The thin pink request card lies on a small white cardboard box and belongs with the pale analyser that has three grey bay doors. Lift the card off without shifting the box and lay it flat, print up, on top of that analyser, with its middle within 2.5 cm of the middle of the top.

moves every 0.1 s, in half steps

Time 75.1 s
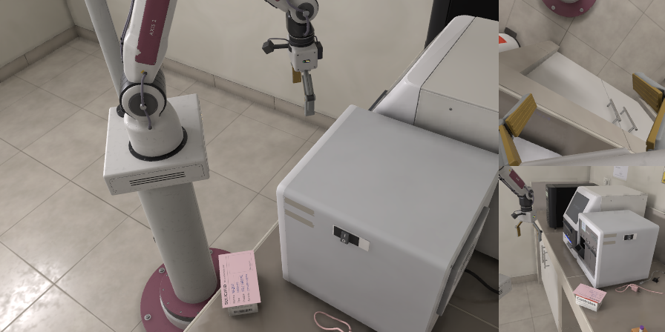C544 R520707524500600500485500599144

R500500500500500500460
R494496485496500499460
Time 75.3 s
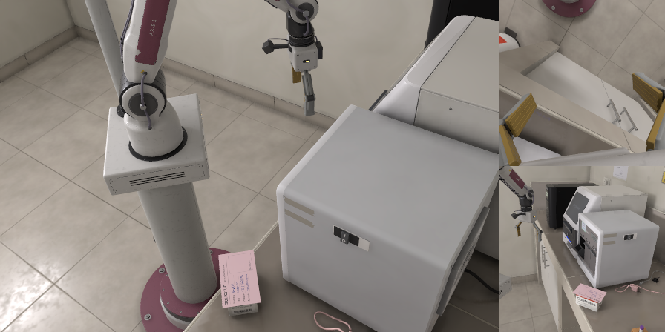C544 R520707524500600500485500599144

R485490463492498497460
R473482430485494493500
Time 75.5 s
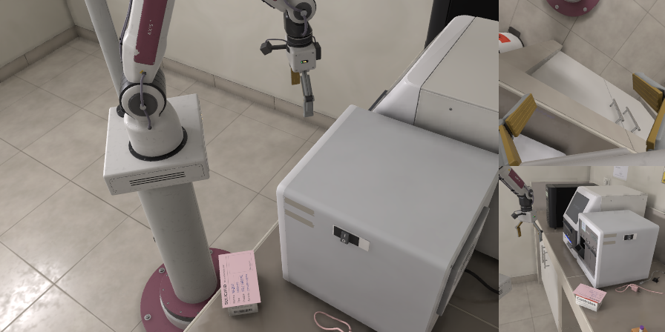C544 R518706520501600497484503599143

R462476403478486491500
R455470386472478491460
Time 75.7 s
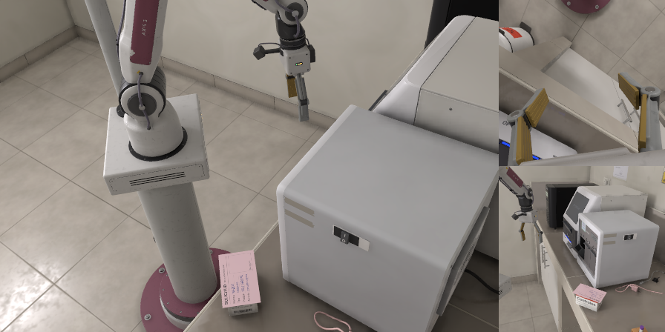C544 R515704511505599491480510597101

R455468382468472489460
R457468381467468491460
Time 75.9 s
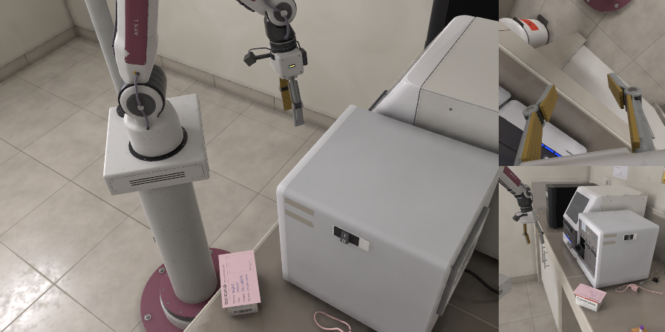C544 R511701500510598482472520594070

R462468380467468491460
R466468379469468492460
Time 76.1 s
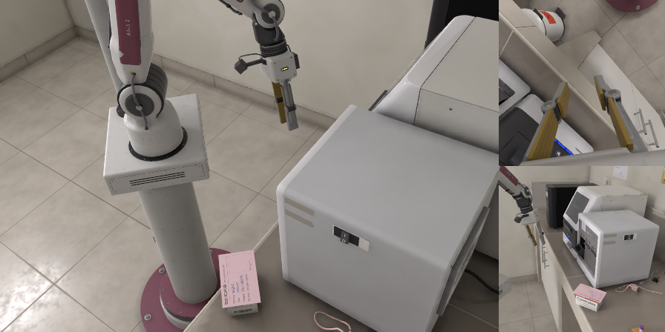C544 R507698489514595474463530588038

R467466375469470492472
R468468374471472492500
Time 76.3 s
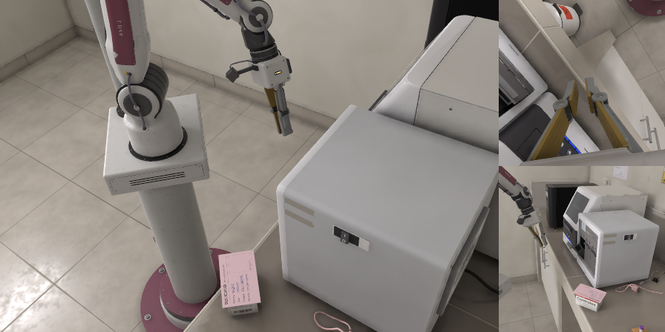C544 R504695478520592468456538581014

R469470372472476491500
R471474372474478489500
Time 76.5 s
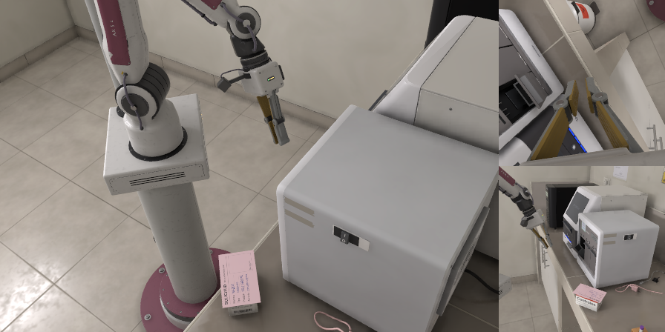C544 R502693466525589462451546575014

R471476372477482488500
R472482373479484487500
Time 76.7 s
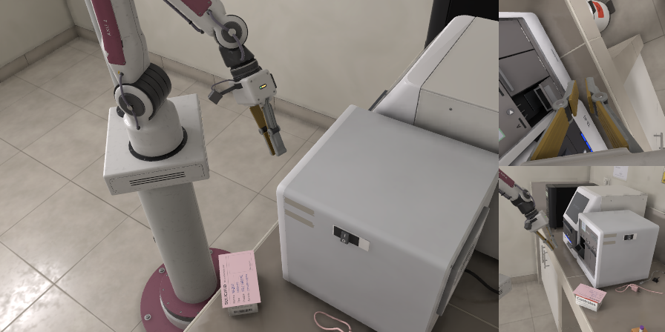C544 R499691455531585458449552569014

R471486377482486485500
R473490384484488486500
